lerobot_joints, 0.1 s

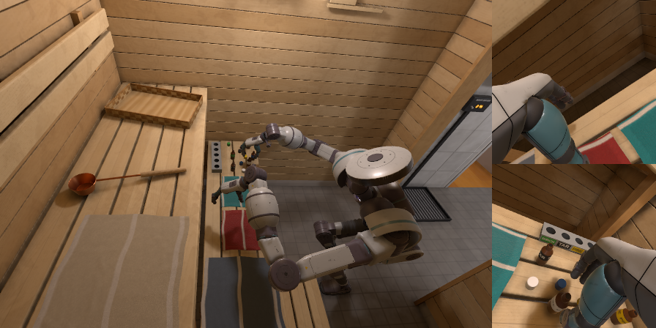R joints 41 60 20 121 49 -87 32, 668 -545 100, 0 0 -100, 96 -29 1, 60, tips 21 17 153, 30 98 154, 6 98 154. L joints 123 19 -72 103 45 -98 74, 814 -105 167, 0 0 -100, -100 0 0, 119, tips 22 14 152, 30 -130 154, 6 -130 154. Torso joints 122. Base. Camera 867 707 1230, -10 -71 -69, -99 4 11
{"right_j1.pos": 41.3, "right_j2.pos": 59.8, "right_j3.pos": 20.0, "right_j4.pos": 120.9, "right_j5.pos": 48.5, "right_j6.pos": -86.6, "right_j7.pos": 31.7, "right_grip.pos": 51, "right_thumb_x.pos": 21.2, "right_thumb_y.pos": 17.5, "right_thumb_z.pos": 153.1, "right_index_x.pos": 29.7, "right_index_y.pos": 97.9, "right_index_z.pos": 154.5, "right_middle_x.pos": 5.9, "right_middle_y.pos": 98.1, "right_middle_z.pos": 154.3, "left_j1.pos": 122.9, "left_j2.pos": 18.7, "left_j3.pos": -72.4, "left_j4.pos": 103.1, "left_j5.pos": 45.1, "left_j6.pos": -97.6, "left_j7.pos": 73.9, "left_grip.pos": 100, "left_thumb_x.pos": 21.6, "left_thumb_y.pos": 13.6, "left_thumb_z.pos": 151.9, "left_index_x.pos": 29.9, "left_index_y.pos": -129.7, "left_index_z.pos": 153.6, "left_middle_x.pos": 5.8, "left_middle_y.pos": -130.2, "left_middle_z.pos": 154.5, "t1.pos": 121.8, "forward.pos": 0.0, "left.pos": 0.0, "turn_left.pos": 0.0}

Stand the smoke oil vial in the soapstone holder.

{"right_j1.pos": 41.2, "right_j2.pos": 59.7, "right_j3.pos": 19.9, "right_j4.pos": 120.9, "right_j5.pos": 48.3, "right_j6.pos": -86.4, "right_j7.pos": 31.7, "right_grip.pos": 47, "right_thumb_x.pos": 21.2, "right_thumb_y.pos": 21.0, "right_thumb_z.pos": 153.1, "right_index_x.pos": 29.7, "right_index_y.pos": 94.4, "right_index_z.pos": 154.5, "right_middle_x.pos": 5.9, "right_middle_y.pos": 95.1, "right_middle_z.pos": 154.3, "left_j1.pos": 122.9, "left_j2.pos": 18.7, "left_j3.pos": -72.4, "left_j4.pos": 103.1, "left_j5.pos": 45.1, "left_j6.pos": -97.6, "left_j7.pos": 73.9, "left_grip.pos": 100, "left_thumb_x.pos": 21.6, "left_thumb_y.pos": 13.6, "left_thumb_z.pos": 151.9, "left_index_x.pos": 29.9, "left_index_y.pos": -129.7, "left_index_z.pos": 153.6, "left_middle_x.pos": 5.8, "left_middle_y.pos": -130.2, "left_middle_z.pos": 154.5, "t1.pos": 121.8, "forward.pos": 0.0, "left.pos": 0.1, "turn_left.pos": 0.0}
